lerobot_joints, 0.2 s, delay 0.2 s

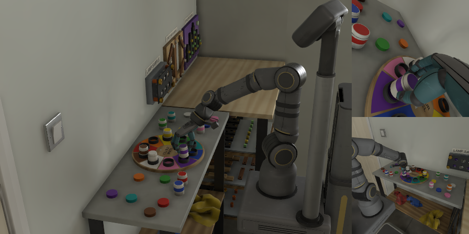R joints -21 -12 -38 132 40 35 -76, 414 -23 64, 6 4 -100, 87 48 7, 28, tips 13 19 104, 19 59 105, 4 60 105. Torso joints 447. Base. Camera -4 1459 952, 26 -86 -44, -96 -27 -4
{"j1.pos": -21.0, "j2.pos": -11.7, "j3.pos": -37.9, "j4.pos": 131.5, "j5.pos": 40.1, "j6.pos": 34.8, "j7.pos": -75.8, "grip.pos": 35, "thumb_x.pos": 12.6, "thumb_y.pos": 18.5, "thumb_z.pos": 104.3, "index_x.pos": 19.3, "index_y.pos": 59.1, "index_z.pos": 105.2, "middle_x.pos": 3.7, "middle_y.pos": 59.8, "middle_z.pos": 104.9, "t1.pos": 447.2, "forward.pos": 0.0, "left.pos": 0.0, "turn_left.pos": 0.0}

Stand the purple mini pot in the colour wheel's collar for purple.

{"j1.pos": -21.4, "j2.pos": -10.0, "j3.pos": -38.1, "j4.pos": 131.7, "j5.pos": 41.1, "j6.pos": 34.3, "j7.pos": -76.5, "grip.pos": 17, "thumb_x.pos": 14.4, "thumb_y.pos": 38.3, "thumb_z.pos": 98.3, "index_x.pos": 16.7, "index_y.pos": 46.3, "index_z.pos": 101.3, "middle_x.pos": 3.4, "middle_y.pos": 53.8, "middle_z.pos": 103.0, "t1.pos": 447.2, "forward.pos": 0.1, "left.pos": -0.1, "turn_left.pos": 0.0}
